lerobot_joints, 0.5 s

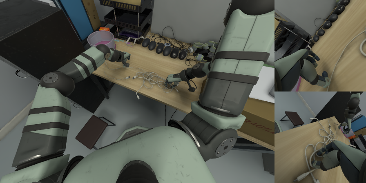R joints 141 18 -49 129 -55 -12 -86, 348 -329 765, -3 -2 -100, 66 75 -3, 12, tips 13 22 105, 13 56 105, 5 37 62, -8 33 56. L joints 94 -1 81 57 41 5 -74, 624 -124 785, 11 -10 -99, -72 68 -15, 26, tips 13 -12 91, 13 -66 92, 5 -37 62, -8 -34 55. Torso joints 569. Camera 116 -23 1283, 45 -16 -88, -33 -94 0
{"right_j1.pos": 140.9, "right_j2.pos": 18.3, "right_j3.pos": -49.2, "right_j4.pos": 128.5, "right_j5.pos": -55.1, "right_j6.pos": -11.9, "right_j7.pos": -85.7, "right_grip.pos": 15, "right_thumb_x.pos": 12.6, "right_thumb_y.pos": 21.7, "right_thumb_z.pos": 104.8, "right_index_x.pos": 12.9, "right_index_y.pos": 56.2, "right_index_z.pos": 105.1, "right_middle_x.pos": 5.2, "right_middle_y.pos": 36.7, "right_middle_z.pos": 62.2, "right_ring_x.pos": -8.2, "right_ring_y.pos": 33.3, "right_ring_z.pos": 55.7, "left_j1.pos": 93.5, "left_j2.pos": -1.0, "left_j3.pos": 81.4, "left_j4.pos": 56.9, "left_j5.pos": 40.7, "left_j6.pos": 5.2, "left_j7.pos": -74.1, "left_grip.pos": 33, "left_thumb_x.pos": 12.8, "left_thumb_y.pos": -12.3, "left_thumb_z.pos": 91.1, "left_index_x.pos": 13.1, "left_index_y.pos": -65.8, "left_index_z.pos": 91.9, "left_middle_x.pos": 5.4, "left_middle_y.pos": -36.7, "left_middle_z.pos": 62.4, "left_ring_x.pos": -8.3, "left_ring_y.pos": -33.7, "left_ring_z.pos": 55.3, "t1.pos": 568.9}

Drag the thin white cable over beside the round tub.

{"right_j1.pos": 140.9, "right_j2.pos": 18.3, "right_j3.pos": -49.2, "right_j4.pos": 128.6, "right_j5.pos": -55.0, "right_j6.pos": -11.9, "right_j7.pos": -85.7, "right_grip.pos": 15, "right_thumb_x.pos": 12.5, "right_thumb_y.pos": 21.4, "right_thumb_z.pos": 104.8, "right_index_x.pos": 12.8, "right_index_y.pos": 56.1, "right_index_z.pos": 105.1, "right_middle_x.pos": 4.9, "right_middle_y.pos": 36.8, "right_middle_z.pos": 62.1, "right_ring_x.pos": -8.2, "right_ring_y.pos": 33.3, "right_ring_z.pos": 55.8, "left_j1.pos": 94.5, "left_j2.pos": -8.3, "left_j3.pos": 81.6, "left_j4.pos": 52.8, "left_j5.pos": 47.1, "left_j6.pos": 7.9, "left_j7.pos": -67.1, "left_grip.pos": 18, "left_thumb_x.pos": 14.0, "left_thumb_y.pos": -20.4, "left_thumb_z.pos": 90.6, "left_index_x.pos": 14.6, "left_index_y.pos": -53.3, "left_index_z.pos": 89.4, "left_middle_x.pos": 5.4, "left_middle_y.pos": -36.7, "left_middle_z.pos": 61.9, "left_ring_x.pos": -8.3, "left_ring_y.pos": -33.7, "left_ring_z.pos": 54.4, "t1.pos": 568.9}
